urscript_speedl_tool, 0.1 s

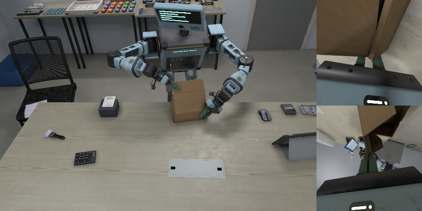R 66 933 1219, 81 56 -17, -11 43 90, 2. L 228 1126 1147, -61 79 -7, 79 61 9, 18. Base. Camera 1169, -4 66 75, 100 6 0

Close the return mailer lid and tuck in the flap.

speedl(in_tool([0.012, 0.022, 0.003, 0.40, 0.00, -0.50]), a=5) # right
rq_move(255) # right
speedl(in_tool([0.000, 0.000, 0.000, 0.00, 0.00, 0.00]), a=5) # left
rq_move(213) # left
set_base([0.000, 0.000, 0.00])
